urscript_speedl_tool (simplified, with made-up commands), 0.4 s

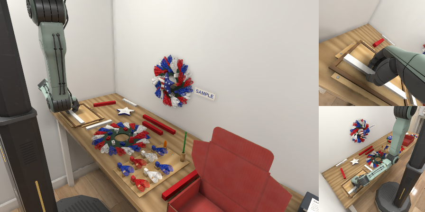R -598 649 1248, 3 100 4, 71 -5 70, 19, tips 20 37 148, 31 74 149, 8 75 150, -14 52 68. Camera 1479, 3 41 91, 100 -6 0

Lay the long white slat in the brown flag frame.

speedl(in_tool([-0.001, 0.000, 0.006, -0.01, 0.03, 0.00]), a=5)
rq_move(246)
set_thumb([0.001, 0.002, 0.001])
set_index([0.000, 0.000, 0.000])
set_middle([0.000, 0.000, 0.000])
set_ring([0.000, 0.000, 0.000])
